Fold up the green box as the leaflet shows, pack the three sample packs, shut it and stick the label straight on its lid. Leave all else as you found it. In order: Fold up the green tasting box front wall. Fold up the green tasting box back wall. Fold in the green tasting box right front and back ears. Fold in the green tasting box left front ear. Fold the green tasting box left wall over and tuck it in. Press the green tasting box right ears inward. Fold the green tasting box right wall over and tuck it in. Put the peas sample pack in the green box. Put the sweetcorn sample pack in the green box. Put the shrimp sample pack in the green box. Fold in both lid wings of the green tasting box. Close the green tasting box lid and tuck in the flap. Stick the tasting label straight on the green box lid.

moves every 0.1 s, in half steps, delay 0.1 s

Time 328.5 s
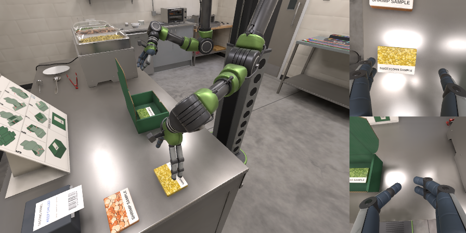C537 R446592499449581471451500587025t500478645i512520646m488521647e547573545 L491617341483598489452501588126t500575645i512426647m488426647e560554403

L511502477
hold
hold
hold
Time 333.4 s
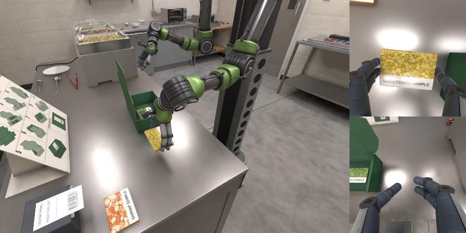C537 R446592499449581471451500587025t500478645i512520646m488521647e547573545 L480613371480598491454498589111t500564646i512436647m488436647e563563419

L453468644501504502500
L449480645500504500500
L450490647499504498500
L447496646497504497500
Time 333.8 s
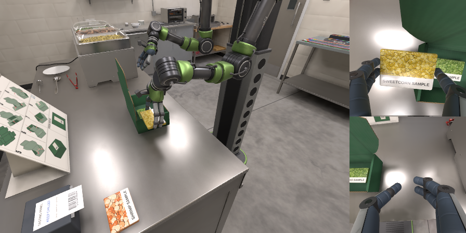C537 R446592499449581471451500587025t500478645i512520646m488521647e547573545 L471607395479597492455498589111t500564646i512436647m488436647e564566429

L449500644497504497500
L451502638497502497500
L457506624497502497500
L472524585
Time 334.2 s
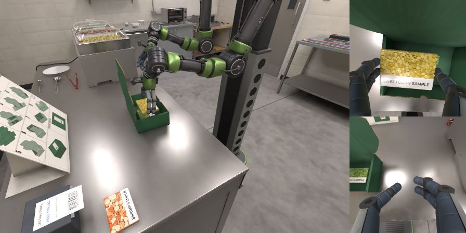C537 R446592499449581471451500587025t500478645i512520646m488521647e547573545 L462607420482598490457501590111t500564646i512436647m488436647e561566437

L487544544
L496560514
L500566500
L501568497
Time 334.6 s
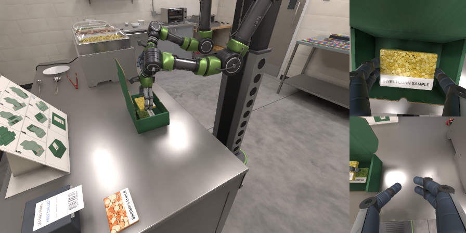C537 R446592499449581471451500587025t500478645i512520646m488521647e547573545 L458613431483598489457503590111t500564646i512436647m488436647e559566440

L501564497
L502544499
L502522499
hold
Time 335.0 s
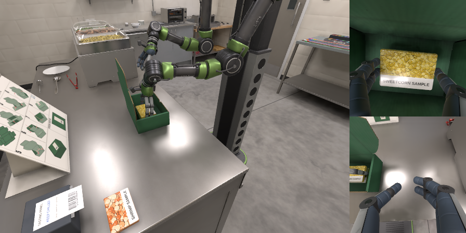C537 R446592499449581471451500587025t500478645i512520646m488521647e547573545 L458624430483598489457503590111t500564646i512436647m488436647e559566440

hold
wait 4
L504498499
hold
hold
